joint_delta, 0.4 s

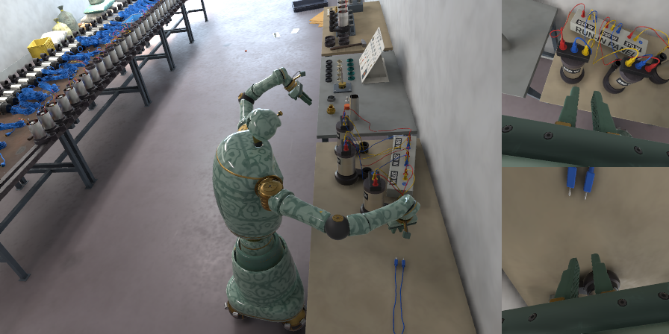R joints 103 60 -97 72 139 -95 132, 569 -403 119, 3 31 -95, -100 8 -1, 20. L joints 132 83 -79 121 133 -103 55, 455 346 388, 60 -23 -77, -34 -94 1, 20. Torso joints 246. Base. Camera -56 -1429 1428, 6 79 -61, 97 -20 -17

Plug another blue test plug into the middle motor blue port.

R366668541500617656365500 L500500500500499500500500 B500500500
